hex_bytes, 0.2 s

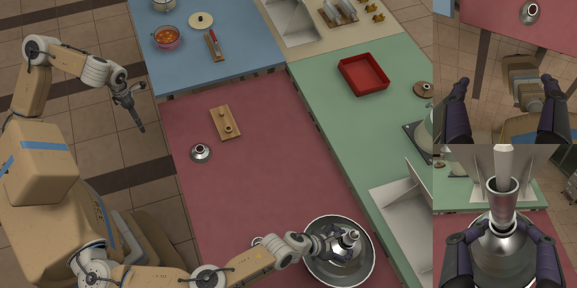R 369 1146 284, 81 55 18, 21 1 -98, 43, tips 0 -33 146, 0 26 146. L -342 1080 737, 2 100 1, 58 0 -82, 126, tips 0 75 146, 0 -74 147. Base. Camera 2153, -3 87 49, 100 3 0

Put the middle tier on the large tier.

7FA7FD7C98008008009E380079E80980086F80F7FC8017FF800800800000800800800800800800800800800
